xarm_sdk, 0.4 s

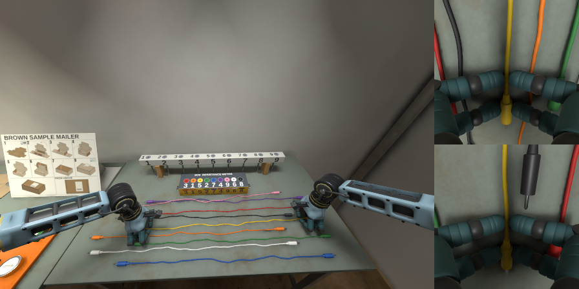R 425 -367 792, 0 4 -100, 100 3 0, 3, tips 19 -9 109, 19 10 109, -19 12 108, -19 -13 107. L 406 265 791, 0 -4 -100, -100 -4 0, 4, tips 19 10 109, 19 -10 109, -19 -13 107, -19 12 107. Base. Camera 137 -3 1395, 81 -3 -59, -3 -100 0
right.set_servo_cartesian([425.3, -367.3, 791.7, 179.8, -2.2, 91.8])
right.set_gripper_position(24)
right.move_thumb(18.6, -8.8, 108.9)
right.move_index(18.6, 10.5, 108.9)
right.move_middle(-18.6, 12.2, 107.6)
right.move_ring(-18.6, -12.6, 107.5)
left.set_servo_cartesian([405.6, 264.6, 791.4, -179.8, -2.2, -88.0])
left.set_gripper_position(27)
left.move_thumb(18.6, 9.6, 108.6)
left.move_index(18.6, -10.1, 108.6)
left.move_middle(-18.6, -13.0, 107.2)
left.move_ring(-18.6, 12.4, 107.2)
base.move(0.0, 0.0, 0.0)

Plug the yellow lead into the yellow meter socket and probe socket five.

right.set_servo_cartesian([424.7, -367.3, 787.4, 180.0, -2.5, 91.8])
right.set_gripper_position(2)
right.move_thumb(18.6, -2.6, 109.1)
right.move_index(18.6, 4.4, 109.1)
right.move_middle(-18.6, 13.2, 108.5)
right.move_ring(-18.6, -13.6, 108.4)
left.set_servo_cartesian([405.2, 264.5, 786.5, -180.1, -2.6, -87.9])
left.set_gripper_position(0)
left.move_thumb(18.6, 4.2, 108.4)
left.move_index(18.6, -5.1, 109.1)
left.move_middle(-18.6, -13.9, 108.7)
left.move_ring(-18.6, 13.3, 108.7)
base.move(-0.1, 0.1, 0.0)
